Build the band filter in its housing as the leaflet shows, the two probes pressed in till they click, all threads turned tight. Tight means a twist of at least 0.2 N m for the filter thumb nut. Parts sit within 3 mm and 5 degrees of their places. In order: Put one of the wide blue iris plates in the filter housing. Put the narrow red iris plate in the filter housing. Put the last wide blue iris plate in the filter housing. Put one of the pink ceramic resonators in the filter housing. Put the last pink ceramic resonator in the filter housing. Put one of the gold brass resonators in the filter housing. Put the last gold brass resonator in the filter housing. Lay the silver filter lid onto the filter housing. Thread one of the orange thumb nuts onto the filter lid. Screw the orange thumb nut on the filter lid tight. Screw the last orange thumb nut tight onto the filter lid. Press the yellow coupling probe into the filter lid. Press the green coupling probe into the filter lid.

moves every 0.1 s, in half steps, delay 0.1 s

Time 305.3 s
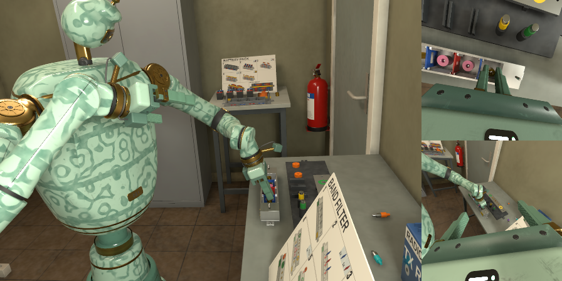C519 R476546441571536561571457443110e393571372 L535643504534594497485503401015e500595576

L500514502
hold
hold
L500500500
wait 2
L500500500500500500510
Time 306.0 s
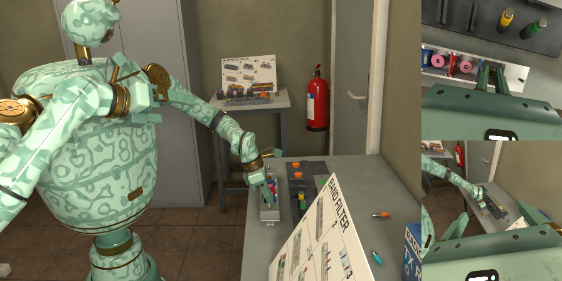C519 R476546441571536561571457443110e393571372 L535646504534594497485503401015e499596576

L500500500500500500507
hold
hold
L500486500
L500466500
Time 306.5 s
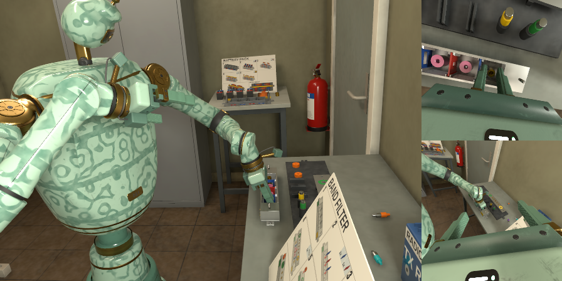C519 R476546441571536561571457443110e393571372 L535646504534594497485503401022e499596576

L508454500500492504500
L522454501499478512500
L534466502499466518500
L540482502499460522500
L542490502497458522500
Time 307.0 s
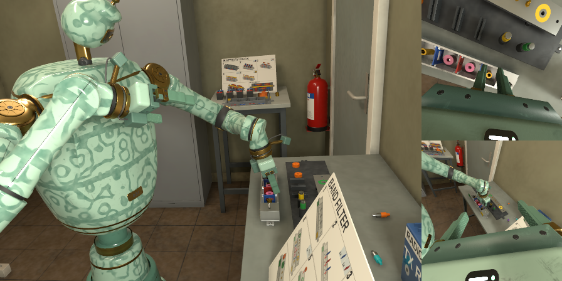C519 R476546441571536561571457443110e393571372 L540636504525597502503502400022e504592572

L542494502495458522500e520492465
L542494502495460522500e518492467
L542494502493458522500e517488471
L542492502489458520500e515486475
L542494502487460517500
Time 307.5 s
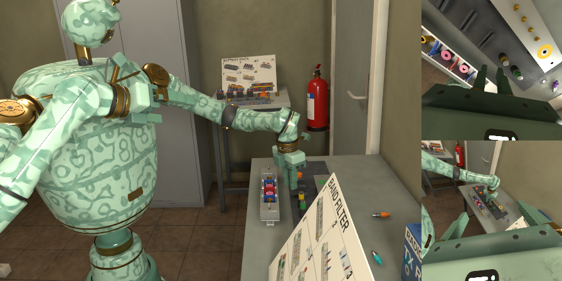C519 R476546441571536561571457443110e393571372 L552635504503600504542502409022e510589563

L542494504487460517500
L540494504487460515500
L542492502485458515500
L542494502483460513500
L540494502481460511500
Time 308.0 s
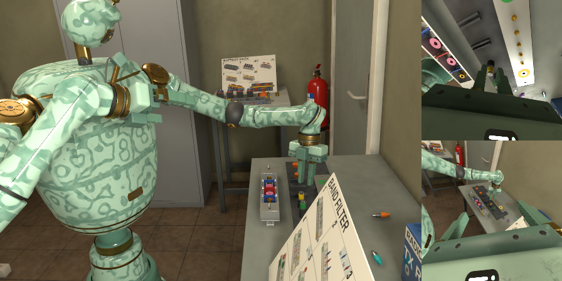C519 R476546441571536561571457443110e393571372 L563633504487599489573502432022e514585557

L542494504481460511500
L542494504481460511500
L542494504480460509500
L542496504480460507500
L540502504480460505500
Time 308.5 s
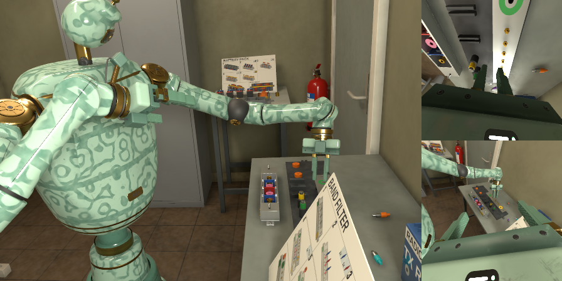C519 R476546441571536561571457443110e393571372 L575632505485593466593501464022e516581553

L532514503484468503500
L518530503492482500500
L508528502498492498500
L502514500
hold
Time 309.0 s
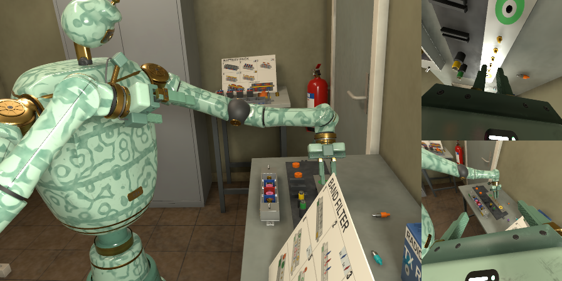C519 R476546441571536561571457443110e393571372 L580638505492589455599501484022e516581551

hold
hold
hold
L498510498500500500540
L498522494498500500540
L498530490498500500540
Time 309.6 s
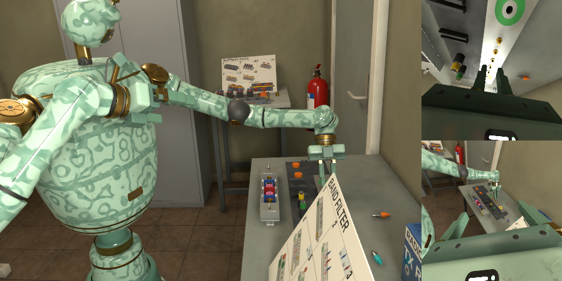C519 R476546441571536561571457443110e393571372 L580640505492589455599501484036e516581551

L498530490500500500525
L496528490
L498524492
L498516496
hold
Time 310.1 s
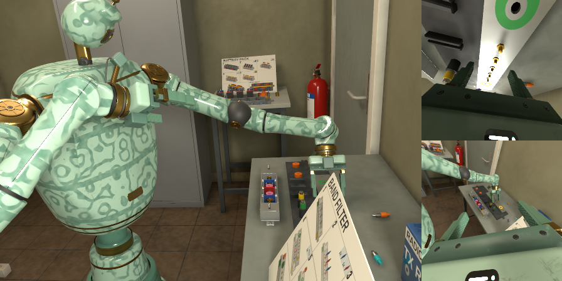C519 R476546441571536561571457443110e393571372 L580647502491589454599501483077e516582545

hold
hold
hold
L500498500500500500460
L500498500500500500460
L500498500500500500460
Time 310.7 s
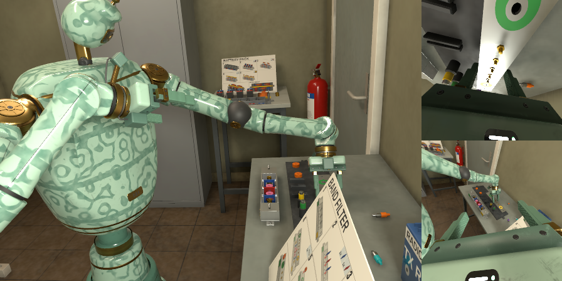C519 R476546441571536561571457443110e393571372 L580647502492589454599501483058e516582545

L500498500500500500490
L500486500500500500490
L498462500500500500490
L488442505
L465432514
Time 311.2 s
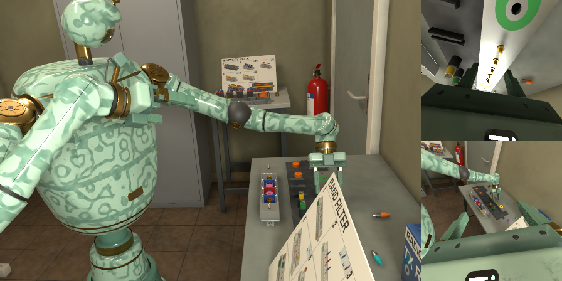C519 R476546441571536561571457443110e393571372 L580642502492589455599501484058e516582547

L441436527
L418452536
L404466542498502502500
L400474541
L400476541
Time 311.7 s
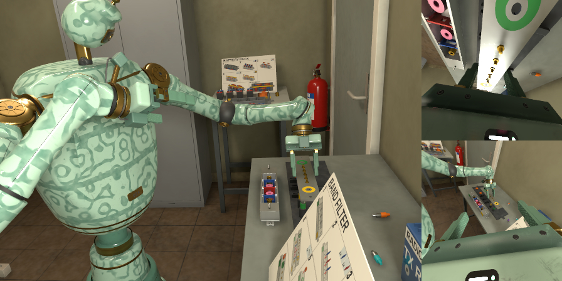C519 R476546441571536561571457444110e393571372 L561630511493589455599500484058e506588574

L400476541
L406490538
L420518532
L445540523
L473546511
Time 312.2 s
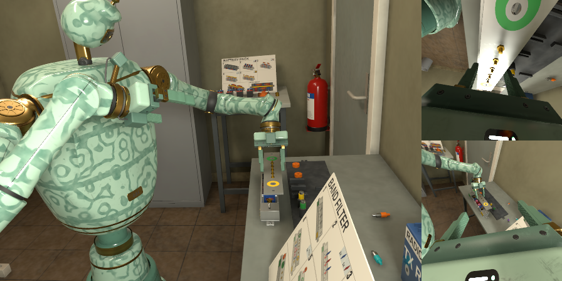C519 R476546441571536561571457444110e393571372 L538630521492588454599500484058e493581598

L494534504
L500514500
L500502500
hold
hold
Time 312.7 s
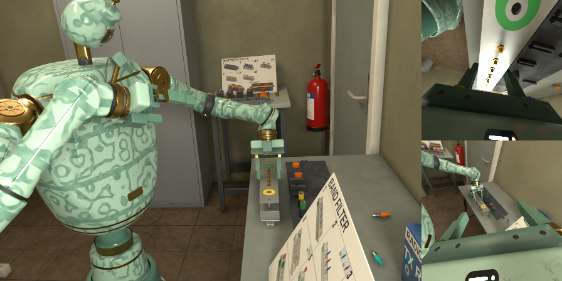C519 R476546441571536561571457443110e393571372 L536636522492589454599501484058e490584599

hold
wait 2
L498506502
L498514502
L498518502
L500516502
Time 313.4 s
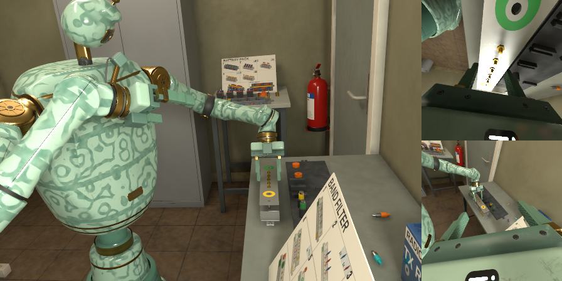C519 R476546441571536561571457443110e393571372 L536639523492588454599501484058e489585599

L500518500500498500500
L498518500
L498512500
hold
hold
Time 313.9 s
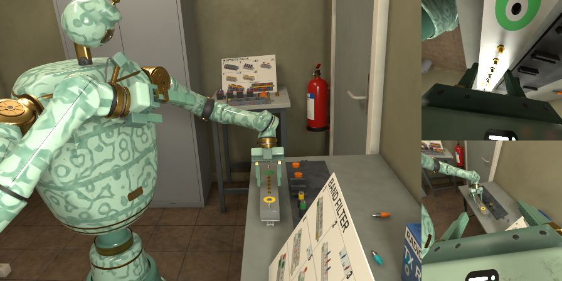C519 R476546441571536561571457443110e393571372 L536643522492589454599501485058e488588598

hold
hold
L500500500500500500512
hold
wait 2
L500486502e500498502
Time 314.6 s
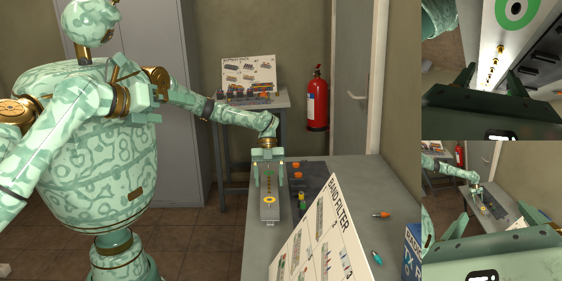C519 R476546441571536561571457443110e393571372 L536643522492589454599501485070e488588598

L500466504500496500500
L507460514504478500500
L522470533510448500500
L530484547512428503500e487464531
L534496552512420503500e487472525
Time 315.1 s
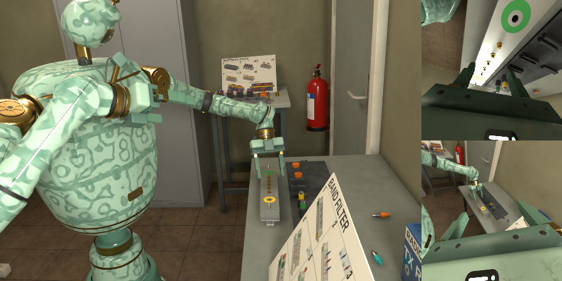C519 R476546441571536561571457443110e393571372 L539636528504591459599501512070e488582602

L534502554512418505500e493478516
L536502554510420508500e502482508
L534502552510420510500e510486500
L534504554510418510500e516488495
L535504556507416512500e518492491
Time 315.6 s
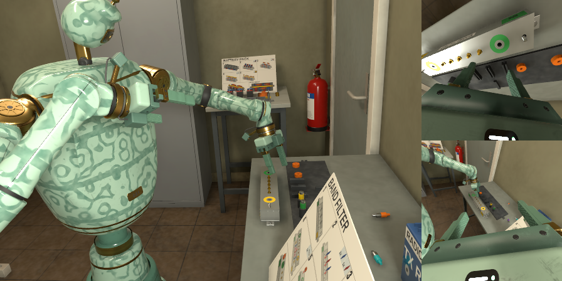C519 R476546441571536561571457443110e393571372 L549636542523595481563500578070e487576606

L533504556505418514500e521498487
L533502556503418514500e521504483
L534502554501418514500
L532502554499418514500
L531502556497418514500
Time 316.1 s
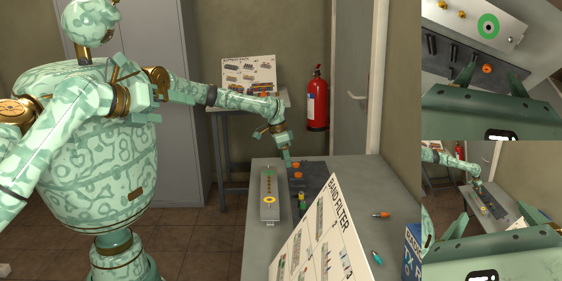C519 R476546441571536561571457443110e393571372 L559637557517599502489500599070e493575602

L534504554495418514500
L534504554493418514500
L532506554491420512500
L532512552490422510500
L526522541492440506500
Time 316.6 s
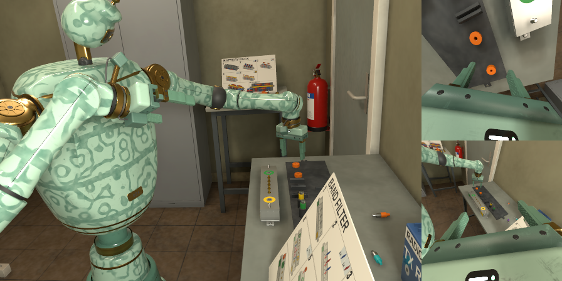C519 R476546441571536561571457443110e393571372 L568639572501600504423498563070e499577595

L513532523496468502500
L506528510500488500500
L500514502
L500502500500500498500
hold
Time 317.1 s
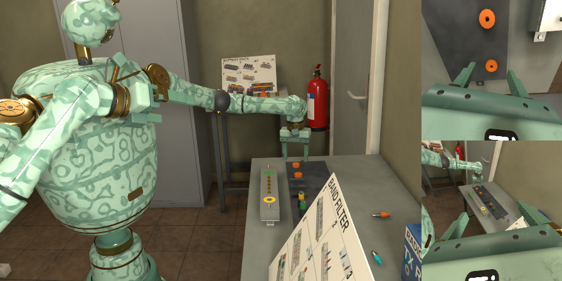C519 R476546441571536561571457443110e393571372 L570645576498600501410498544070e501580591

hold
hold
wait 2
L500512500500500500470
L500524500
L498530500
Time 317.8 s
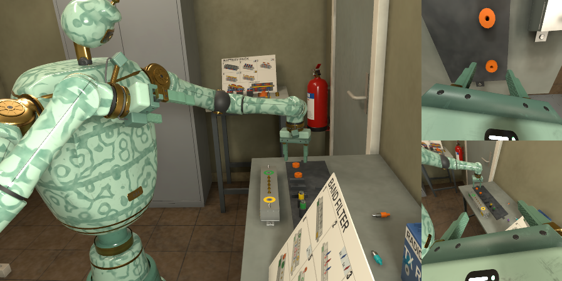C519 R476546441571536561571457443110e393571372 L570647576498600501410498544050e501580590

L498526500
L500514500
hold
hold
hold
hold
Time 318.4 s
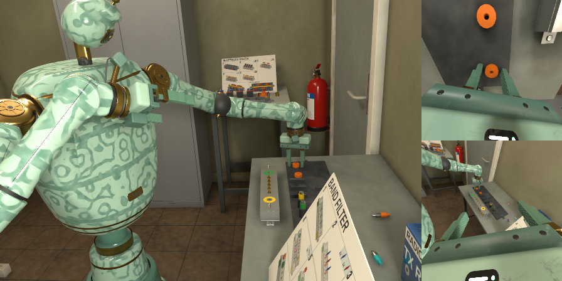C519 R476546441571536561571457443110e393571372 L570651576498600501410498544040e501582588

L498500500500500500460
hold
hold
hold
L496490498
L488472493500502500500
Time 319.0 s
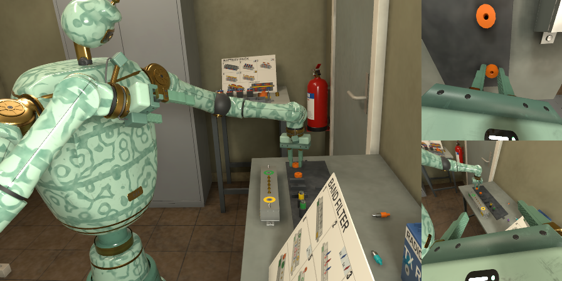C519 R476546441571536561571457443110e393571372 L570651576498600501410498544026e501582588

L471462483500506500500e478484535
L443462469500512500500e468476551
L426464458500516500500
L420466456500516502500
L422468456498516502500
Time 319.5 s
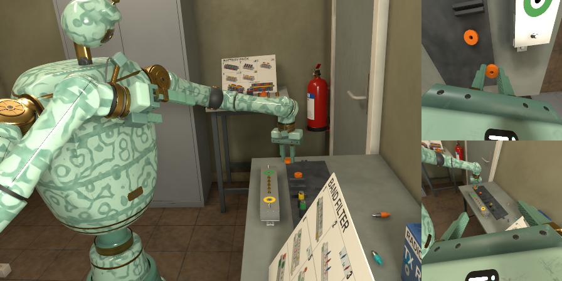C519 R476546441571536561571457444110e393571372 L560642570500600502414499551026e495576599

L426470458498516502500
L438478463498514502500
L457494476498510502500
L477502487
L490502496500502502500
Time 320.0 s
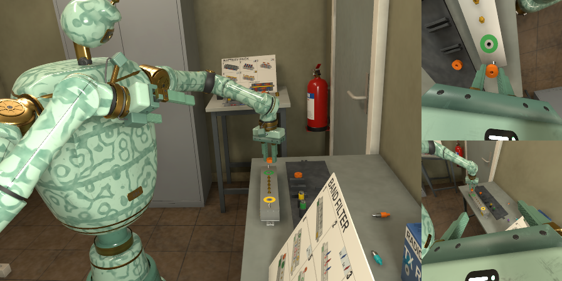C519 R476546441571536561571457443110e393571372 L543636561500600501421499562026e492562608

L498500500
hold
hold
hold
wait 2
L500508500
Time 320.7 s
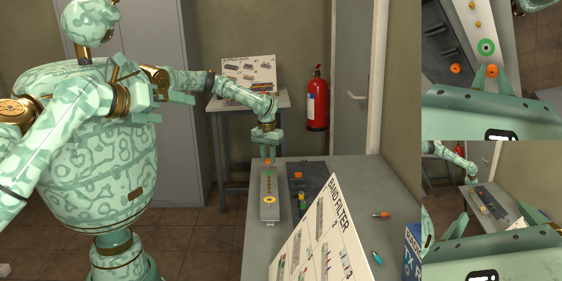C519 R476546441571536561571457443110e393571372 L541637560499600501422498562026e492562608

L500516500
L500518500502498500500
L500518500502506500500
L500510500500546500500
L500502502500586500500e494516500
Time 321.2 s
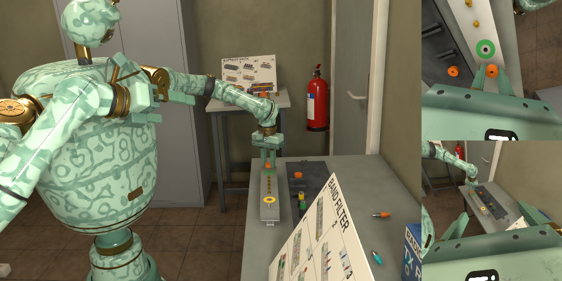C519 R476546441571536561571457443110e393571372 L541641560499600502426498567026e491566607

L500500502500606500500
L500500502500600500500
L500500502500562500500
L500500500500522500500
hold
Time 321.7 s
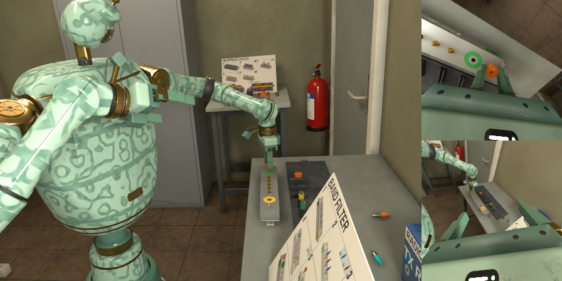C519 R476546441571536561571457443110e393571372 L541641560499600502492498600026e490569607

hold
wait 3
L500500502500500500512
L500498500
L500498494
L502498490
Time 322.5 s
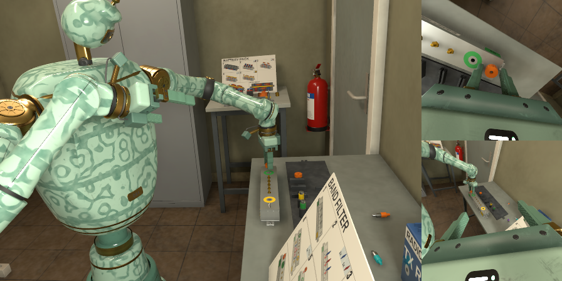C519 R476546441571536561571457443110e393571372 L542641560499600502492498600038e490569607

L514500493
L528500495
L527500485
L519500473
L506500462
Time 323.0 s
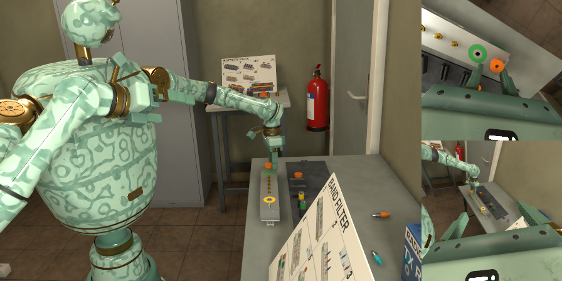C519 R476546441571536561571457444110e393571372 L546641558499600502492497600039e493574603

L492500460
L473500469
L461500480e490498510
L454500494e485490517
L456500504
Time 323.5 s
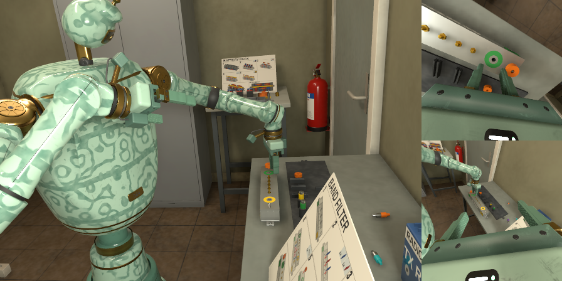C519 R476546440571536561571457443110e393571372 L544641549499600502493498600037e494577600

L467500517
L477500531
L490500540
L502498538
L519500529
